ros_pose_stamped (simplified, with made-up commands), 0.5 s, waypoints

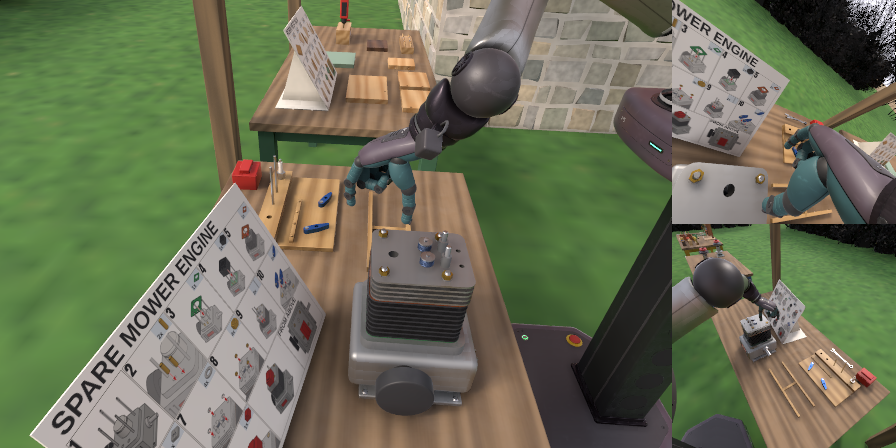R 611 222 254, -2 -4 -100, 91 -42 0, 52, tips 16 1 125, 15 93 125, 7 44 74, -10 40 66, -21 39 59. Base. Camera 649 786 628, 4 -81 -59, -100 -6 3
pose: {position: {x: 0.6106, y: 0.2219, z: 0.2545}, orientation: {x: 0.842, y: 0.538, z: -0.020, w: 0.014}}
gripper: {position: 0.0523}
thumb: {thumb_x: 0.0155, thumb_y: 0.0009, thumb_z: 0.1246}
index: {index_x: 0.0151, index_y: 0.0926, index_z: 0.1254}
middle: {middle_x: 0.0065, middle_y: 0.0437, middle_z: 0.0738}
ring: {ring_x: -0.0099, ring_y: 0.0398, ring_z: 0.0659}
little: {little_x: -0.0215, little_y: 0.0392, little_z: 0.0594}
base: {forward: 0.0000, left: 0.0000, turn_left: 0.000}

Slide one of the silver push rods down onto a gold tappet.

pose: {position: {x: 0.6845, y: 0.1195, z: 0.2294}, orientation: {x: 0.758, y: 0.629, z: -0.130, w: 0.110}}
gripper: {position: 0.0222}
thumb: {thumb_x: 0.0154, thumb_y: 0.0211, thumb_z: 0.1246}
index: {index_x: 0.0151, index_y: 0.0694, index_z: 0.1255}
middle: {middle_x: 0.0065, middle_y: 0.0438, middle_z: 0.0739}
ring: {ring_x: -0.0099, ring_y: 0.0398, ring_z: 0.0660}
little: {little_x: -0.0212, little_y: 0.0384, little_z: 0.0587}
base: {forward: 0.0002, left: 0.0000, turn_left: 0.000}
